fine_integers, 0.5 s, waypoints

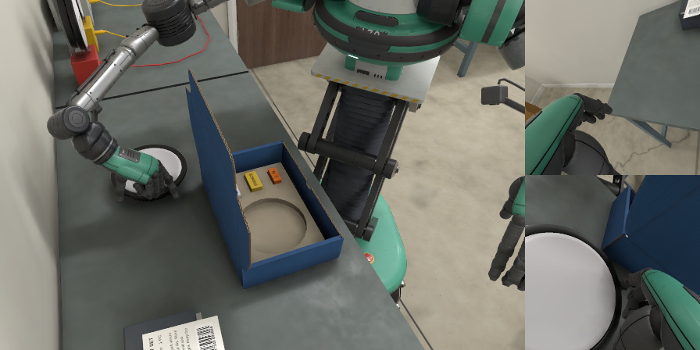R 539 -315 28, 12 6 -99, -54 84 -1, 72, tips 15 -12 123, 15 105 123, 7 43 75, -10 40 66, -22 39 59. L 493 311 204, 0 0 -100, -100 0 0, 96, tips 15 12 123, 21 -106 124, 4 -106 125, -12 -107 122, -28 -104 102. Base. Camera 949 150 687, -63 -30 -72, -44 90 1
53858,-31529,2773,-8510,28868,373,7183,1492,-1242,12276,1502,10536,12331,654,4345,7453,-1015,3984,6578,-2175,3897,5934,49296,31080,20355,22202,-22211,3,9600,1511,1203,12308,2108,-10568,12423,401,-10621,12530,-1250,-10690,12154,-2810,-10440,10220,0,0,0

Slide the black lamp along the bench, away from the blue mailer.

47174,-36966,2799,-6855,31047,-180,7153,1514,-1250,12344,1534,10571,12374,655,4346,7464,-1022,4006,6525,-2149,3890,5936,49272,31088,20347,22203,-22221,3,9600,1511,1203,12308,2108,-10568,12423,401,-10621,12530,-1250,-10690,12154,-2810,-10440,10220,0,3,0
